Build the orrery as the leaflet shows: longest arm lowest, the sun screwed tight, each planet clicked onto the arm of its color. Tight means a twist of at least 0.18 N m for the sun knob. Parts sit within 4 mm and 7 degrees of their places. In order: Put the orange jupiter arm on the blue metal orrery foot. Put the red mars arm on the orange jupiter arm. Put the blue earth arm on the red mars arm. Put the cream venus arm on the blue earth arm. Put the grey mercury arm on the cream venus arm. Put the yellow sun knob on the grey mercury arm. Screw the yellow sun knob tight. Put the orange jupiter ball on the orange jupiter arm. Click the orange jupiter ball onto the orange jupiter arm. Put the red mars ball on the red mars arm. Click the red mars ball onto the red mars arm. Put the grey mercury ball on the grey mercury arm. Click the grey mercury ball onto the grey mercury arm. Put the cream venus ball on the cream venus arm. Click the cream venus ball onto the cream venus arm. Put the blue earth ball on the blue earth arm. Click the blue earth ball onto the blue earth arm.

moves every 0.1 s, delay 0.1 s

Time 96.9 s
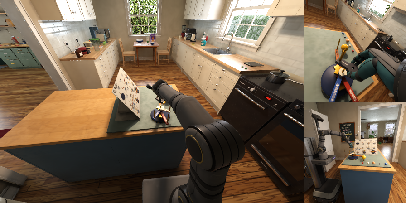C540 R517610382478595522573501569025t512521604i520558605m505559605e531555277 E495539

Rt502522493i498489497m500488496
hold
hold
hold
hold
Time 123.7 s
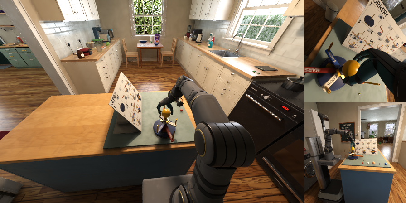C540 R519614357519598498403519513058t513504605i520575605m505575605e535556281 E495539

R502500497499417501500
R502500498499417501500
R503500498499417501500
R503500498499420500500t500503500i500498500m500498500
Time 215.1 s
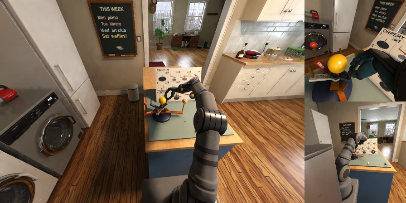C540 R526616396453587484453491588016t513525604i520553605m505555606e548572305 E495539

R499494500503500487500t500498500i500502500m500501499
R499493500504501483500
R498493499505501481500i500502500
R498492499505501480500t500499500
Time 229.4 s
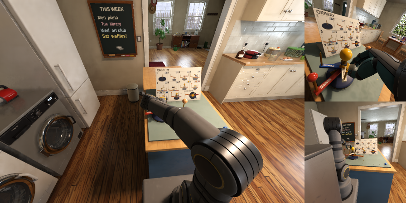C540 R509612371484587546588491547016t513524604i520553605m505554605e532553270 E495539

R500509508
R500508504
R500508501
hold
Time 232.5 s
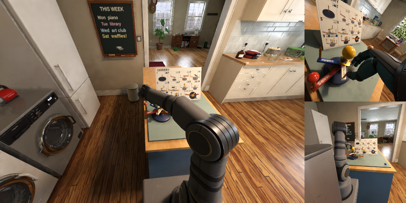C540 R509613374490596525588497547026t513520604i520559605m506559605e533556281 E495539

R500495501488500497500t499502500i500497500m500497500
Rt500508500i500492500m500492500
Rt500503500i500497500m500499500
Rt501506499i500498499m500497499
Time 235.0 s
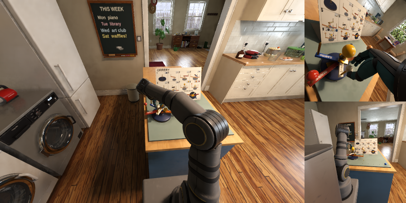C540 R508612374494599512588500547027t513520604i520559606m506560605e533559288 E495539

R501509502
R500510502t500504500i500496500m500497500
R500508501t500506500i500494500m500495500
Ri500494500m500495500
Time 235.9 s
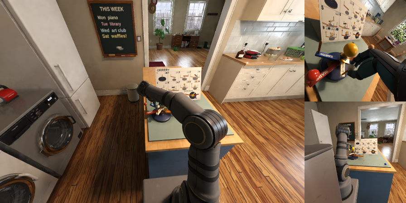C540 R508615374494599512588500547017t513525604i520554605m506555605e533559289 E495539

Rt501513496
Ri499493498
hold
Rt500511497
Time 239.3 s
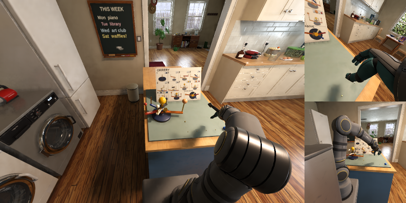C540 R602626359485591539588494548036t513515604i520564605m506564605e544554270 E495539

R564529472507500500500
R558530476506500500500
R542529484505500500500
R525526493
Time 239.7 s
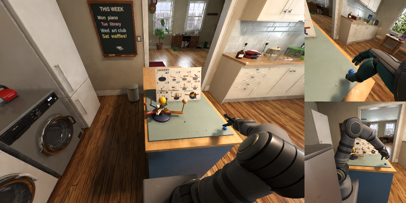C540 R621636351484588544588492547036t513515604i520564605m506564605e560558267 E495539

R511518499
hold
R501504501
hold
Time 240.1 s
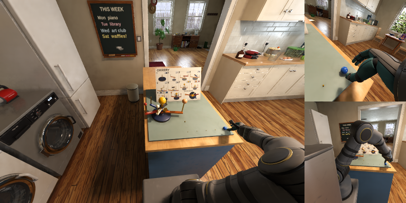C540 R627642349484587547588491547036t513515604i520564605m506564605e570562263 E495539

hold
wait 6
R499501501
hold
hold
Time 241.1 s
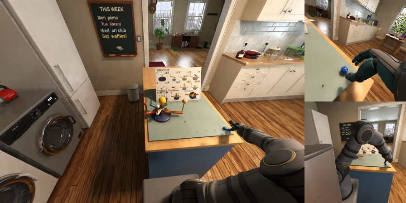C540 R627643349484587547588490547036t513515604i520564605m506564605e571563262 E495539

hold
hold
R498505507t500502500m500499500
R496511513t500506500i500498500m500497500
R495516517t500501500i501500500m500499500
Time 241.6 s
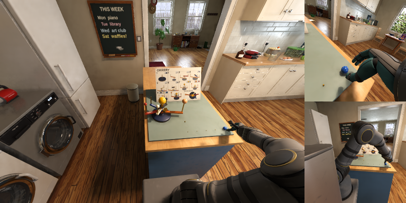C540 R627643350485587547588490547035t513516604i520563605m506563605e571563262 E495539

R495519516t500506499i500497500m500497499
R496518513t499499500i500499500m499500500
R497517509
hold
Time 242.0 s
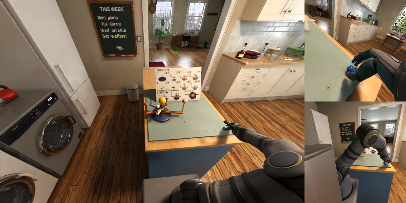C540 R626649354484587547588491547030t513519604i520561605m505561605e578568263 E495539

R499507503
Rt500499500m501500500
Rt500502500i500498500m501498500
Rt500508500i500492500m501492500
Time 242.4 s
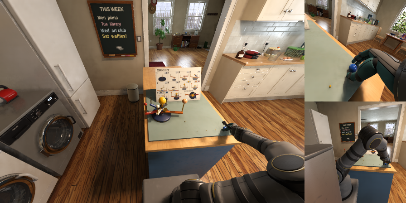C540 R625651355484587547588491547031t512518604i520561605m505562605e579569262 E495539

Rt500501500i500498500m500499500
Rt500506499i500498499m500498499
Rt501511498i499496499m499495499
Rt501514497i499493499m499493498
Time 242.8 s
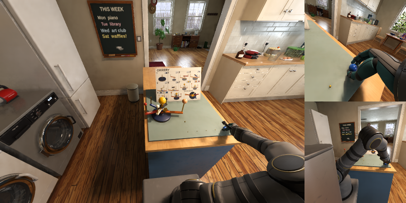C540 R625651355484587547588491547022t513523604i520557605m506558605e580570262 E495539

hold
Rt501511497i500494499m500493498
hold
hold
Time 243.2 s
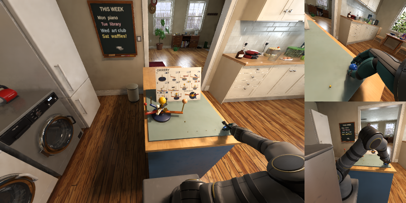C540 R625651355484587547588490547017t513525604i520555605m505556605e580570262 E495539

hold
R500492500
R499484501
R494475505
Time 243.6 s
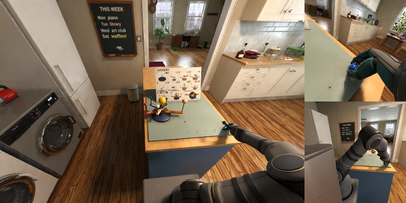C540 R625650355484587547588491547017t513525604i520555605m505556605e579569262 E495539

R488470511500499500500
R478465520500497500500
R468460529500495500500
R460455536500494500500
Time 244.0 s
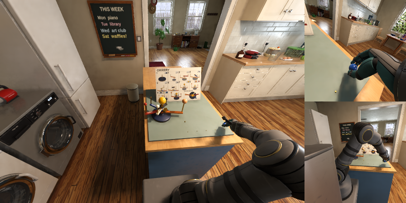C540 R622642358484587546587491548017t513525604i520555605m505556605e570563268 E495539

R455451539500494500500
R453450541500494500500
R452449541500494500500
R451450542500494500500
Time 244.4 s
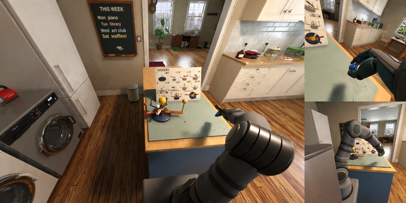C540 R609628369481587545584491554017t513525604i520555605m505556605e555558276 E495539

R451450542500494500500
R451451542500494500500
R452451542500494500500
R452451542500494500500
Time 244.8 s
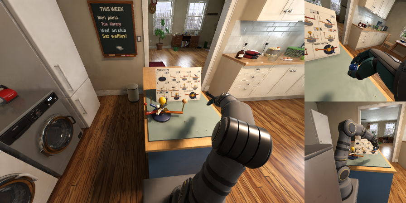C540 R595614381478587544580491559017t513525604i520555605m505556605e547556279 E495539

R451452542500494501500
R447455540500493501500
R443460537501493500500
R436469532501492500500
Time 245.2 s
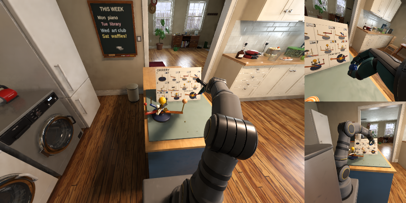C540 R580600394475587542576491564017t513525604i520555605m505556605e544557282 E495539

R431479526501492500500
R426492518500491500500
R424502510500491500500
R423512503500491500500
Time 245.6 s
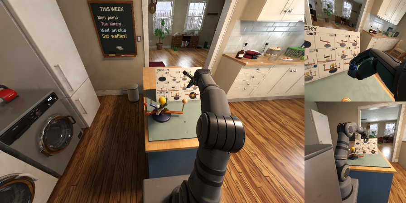C540 R560593401471587540571491570017t513525604i520555605m505556605e540558286 E495539

R424518499500491500500
R424523496500491501500
R425524495500491500500
R425525495500491501500
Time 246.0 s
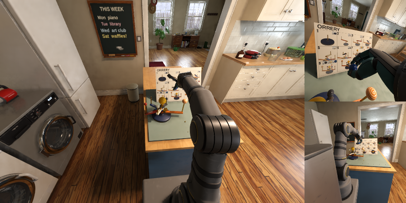C540 R537599401468587537564491576017t513525604i520555605m505556605e535557284 E495539

R425525495500492500500
R427524495500492500500
R431523495500492500500t500512497i499494499
R443519495500493500500
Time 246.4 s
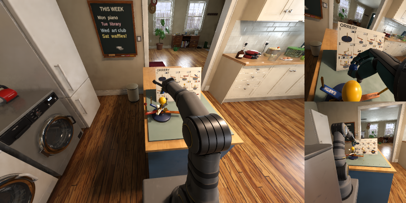C540 R515606400465587535557491581017t513525604i520555605m505556605e531557284 E495539

R456515496
R473509498500497501500
hold
hold
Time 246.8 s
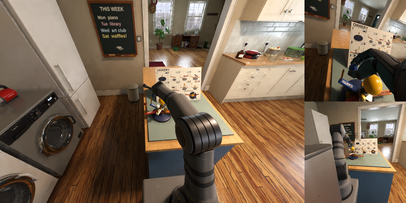C540 R501610398463587533553491584017t512525604i520554605m505556605e527558285 E495539

hold
R500500500
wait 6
R502499500
hold
hold
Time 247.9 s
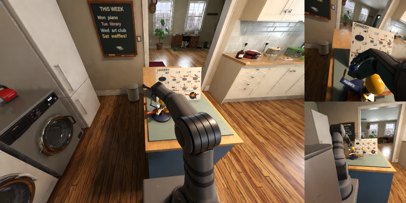C540 R500611398462587533553491585017t512525604i520554605m505556605e526558285 E495539

hold
hold
R496502505
R492504510
R489507513
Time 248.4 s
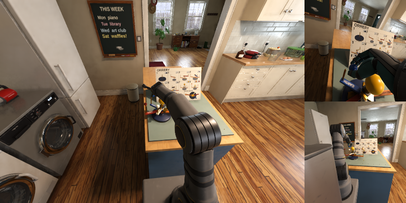C540 R500611399462587533553491585017t512525604i520554605m505556605e526558285 E495539

R490508512
R493509509
R497508505
R499508503
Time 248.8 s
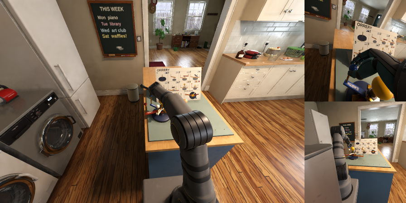C540 R497613402463587532553491585017t512525604i520554605m505556605e524561290 E495539

R500507501t501512496i498494498
R500506501
hold
hold
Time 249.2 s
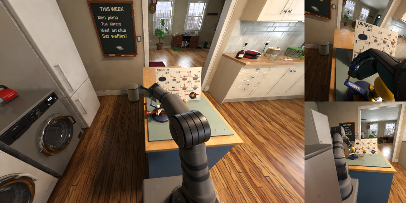C540 R497615403462587533553491585017t512525604i519555605m505556605e524561290 E495539

hold
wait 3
R500499500
R500497499
R500499499
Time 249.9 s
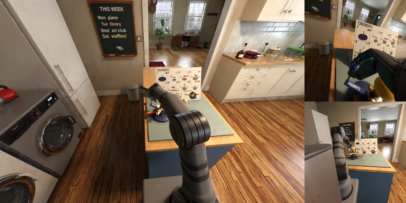C540 R497615402463587533553491585017t513525604i519555605m505556605e524561290 E495539

R500502499
R500503500
hold
hold
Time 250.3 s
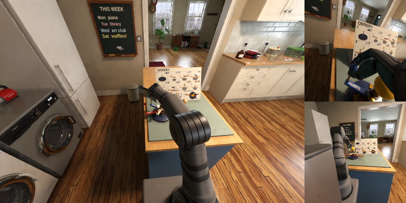C540 R497615402462587533553491585017t513525604i519555605m505556605e524561290 E495539

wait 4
R500500500
R500498500
R500499500
R500502500
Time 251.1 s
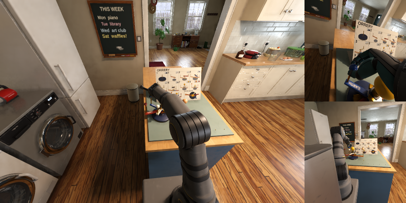C540 R497615402463587533553491585017t513525604i519555605m505556605e524561290 E495539

R500503500
hold
Rt500511497
hold
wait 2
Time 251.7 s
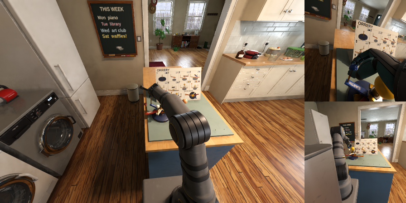C540 R496615402462587533553491585017t512525604i519555605m505556605e523561290 E495539

hold
R501499500
R501497500
R502497500
R503499501
R503501501
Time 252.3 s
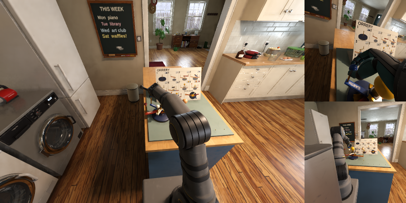C540 R497614402463587533553491585017t512525604i519555605m505556605e524561290 E495539

R502504501
hold
hold
hold
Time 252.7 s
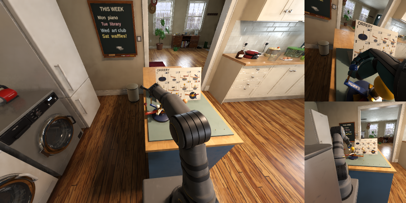C540 R497615402462587533553491585017t512525604i519555605m505556605e524561290 E495539

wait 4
R500498501
R500493500
R503489497
R506487493
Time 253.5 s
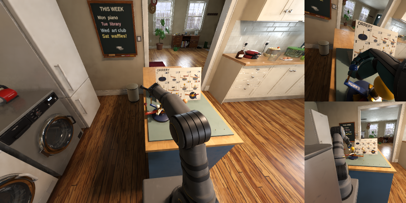C540 R497614402463587533553491585017t512525604i519555605m505556605e524561290 E495539

R510488489
R512492488
R510495490
R507498494
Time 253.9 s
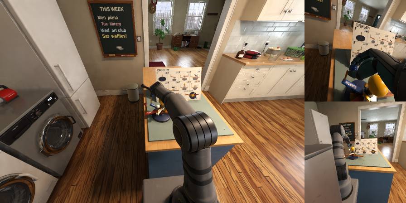C540 R499611399462587533553491585017t512525604i519555605m505556605e525559287 E495539

hold
hold
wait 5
R496501505
R492503510
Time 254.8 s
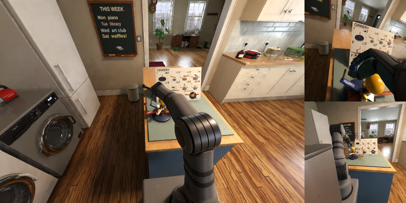C540 R501611398462587533553491585017t512525604i519555605m505556605e526558285 E495539

R489506513
R489507513
R493508509
R496508506
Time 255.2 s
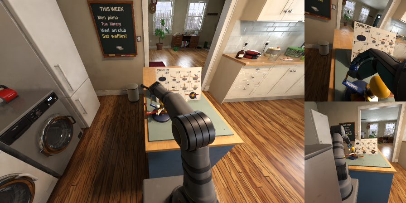C540 R498612401463587532553491585017t512525604i519554605m505556605e525560288 E495539

R498508503
R499508501
R500506500
hold
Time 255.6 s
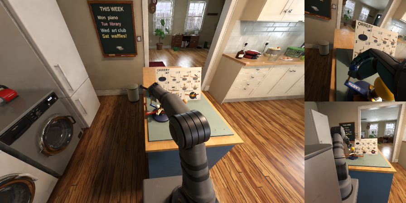C540 R497614403463587533553491585017t512525604i519554605m505556605e523561290 E495539

hold
hold
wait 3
R501501500
R501503500
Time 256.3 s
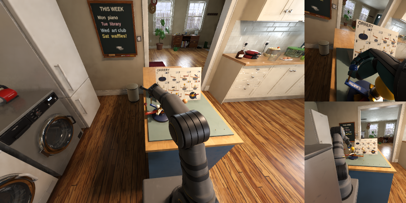C540 R497615402462587533553491585017t512525604i519554605m505556605e523561290 E495539

hold
hold
hold
hold
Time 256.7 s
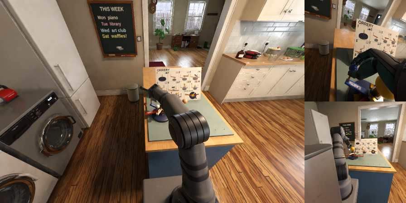C540 R497616402462587533553491585017t512525604i519554605m505556605e523561290 E495539

hold
Rt501506499i500497499m500497499
Rt499500500i500499500m500499500
Rt500499500i500501500m500501500
R500500501499500499500t500499500i500502500m500502500
R500499501498500498500t500498500i500503500m500503500
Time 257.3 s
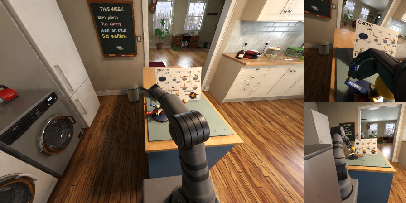C540 R497616402463587533553491585020t512523605i519555605m505556605e523561290 E495539

R500497501496500496500t500498500i500503500m500503500
R501495501493501493500t500498500
R501492501491501491500t501497500m500501500
R500491501488501488500i500501500
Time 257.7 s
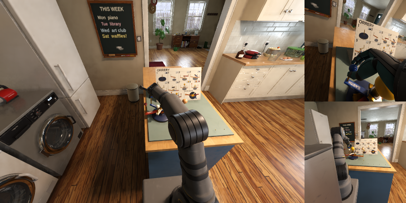C540 R497616403466589530553492585025t512521604i519558605m505560605e523562291 E495539

R500490501486501486500
R500489501485501486500
R500490501486501487500i501500500
R500492500489500490500
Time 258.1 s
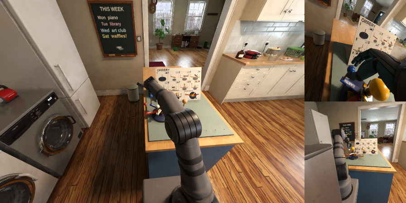C540 R497613402478596518553496585027t513519604i519559605m505560605e521565296 E495539

R500494500492500492500t500503500i500498500m500497500
R500496500495500495500t500509500i500492500m500492500
Rt500503500i500497500m500498500
Rt500506499i500497499m500498499
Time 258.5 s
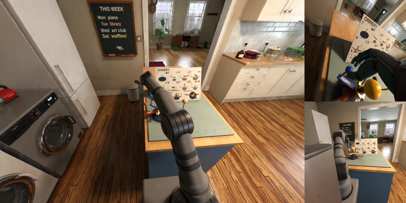C540 R497611402487599508553500585022t513522605i520557605m505557605e519570301 E495539

Rt500503500i500496500m500496500
Rt500504500
R501500500t500503500
R501503500t500501500i500499500m500499500
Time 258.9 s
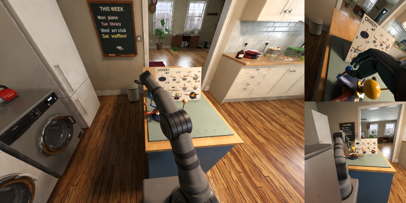C540 R497611402488599507553500585011t513528604i520551605m505552605e518571301 E495539

R501506500t500506498i499496499m500497499
R501508500t500501500i500499500m500499500
R501509500t500505499i500497499m500497499
R501511500i500498499
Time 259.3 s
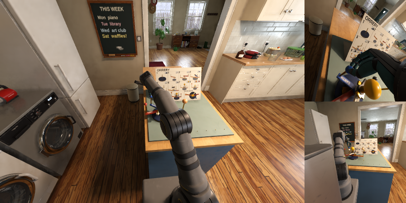C540 R497612402488599508553500585006t513531604i520549605m505550605e518570301 E495539

R500513500
hold
hold
R499508501
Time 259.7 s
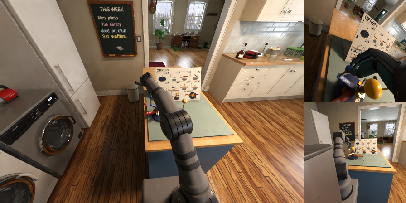C540 R497613403488599509553499585006t513531604i520548605m505550605e518570301 E495539

R499504501
R499500501t500500499i500501501m500500499
R499497501t500493500i500507500m500505500
Rt500488501i501510501m500509501
